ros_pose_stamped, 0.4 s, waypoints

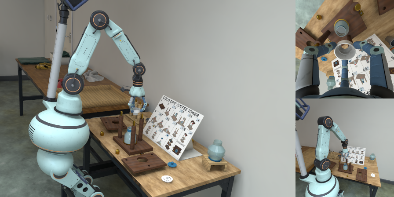R 314 -126 238, 1 0 -100, 93 36 0, 48, tips 0 -32 146, 28 16 146, -28 16 146. Base. Camera -547 -1575 839, 52 80 -30, 85 -52 9
pose: {position: {x: 0.3139, y: -0.1261, z: 0.2383}, orientation: {x: 0.566, y: 0.824, z: 0.002, w: 0.002}}
gripper: {position: 0.0483}
thumb: {thumb_x: 0.0000, thumb_y: -0.0318, thumb_z: 0.1462}
index: {index_x: 0.0281, index_y: 0.0160, index_z: 0.1462}
middle: {middle_x: -0.0278, middle_y: 0.0164, middle_z: 0.1460}
base: {forward: 0.0000, left: 0.0000, turn_left: 0.000}

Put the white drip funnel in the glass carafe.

pose: {position: {x: 0.3096, y: -0.1378, z: 0.1863}, orientation: {x: 0.571, y: 0.821, z: -0.001, w: 0.005}}
gripper: {position: 0.0336}
thumb: {thumb_x: 0.0000, thumb_y: -0.0216, thumb_z: 0.1435}
index: {index_x: 0.0141, index_y: 0.0100, index_z: 0.1422}
middle: {middle_x: -0.0158, middle_y: 0.0074, middle_z: 0.1420}
base: {forward: -0.0001, left: -0.0001, turn_left: 0.000}
